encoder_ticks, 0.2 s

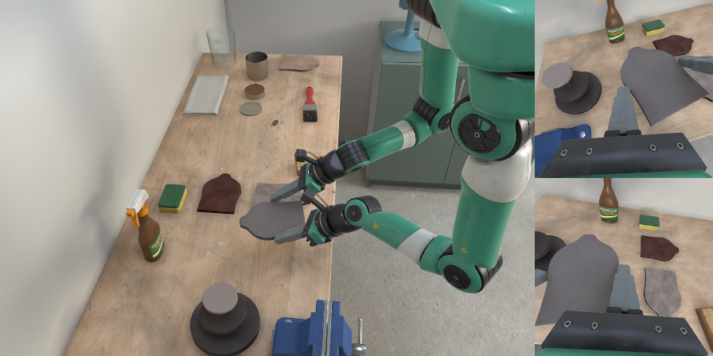R joints -28 -17 104 -34 -46 -135, 344 -127 1035, 77 -5 -63, -4 -100 2, 0. L joints -43 -13 101 -30 -45 -141, 326 12 1035, 74 -21 -64, -28 -96 -1, 0. Torso joints 538. Base. Camera 268 766 1954, 8 -72 -69, -100 -5 -5
1725,1856,3231,1657,1521,516,0,1558,1903,3196,1708,1534,448,0,538,0,0,2048

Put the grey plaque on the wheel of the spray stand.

1689,1963,3143,1708,1534,446,0,1672,1893,3205,1741,1561,403,0,538,0,0,2048
